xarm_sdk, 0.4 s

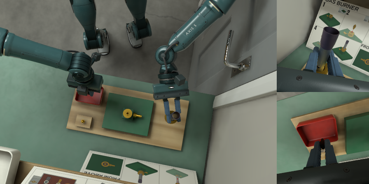R 507 -156 87, 23 -11 -97, 42 91 0, 11. L 675 112 182, 96 -9 -27, -10 -100 0, 21. Base. Camera 683 -13 1016, -14 4 -99, 23 97 0
right.set_servo_cartesian([507.4, -155.7, 87.0, -179.8, 14.5, 155.3])
right.set_gripper_position(83)
left.set_servo_cartesian([675.4, 112.4, 182.4, 179.3, -74.4, -4.8])
left.set_gripper_position(161)
base.move(0.0, 0.0, 0.0)

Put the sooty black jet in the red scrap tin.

right.set_servo_cartesian([507.6, -156.1, 57.3, -179.8, 14.5, 155.3])
right.set_gripper_position(2)
left.set_servo_cartesian([675.2, 112.3, 182.9, 179.3, -74.5, -4.8])
left.set_gripper_position(74)
base.move(0.0, 0.1, 0.0)
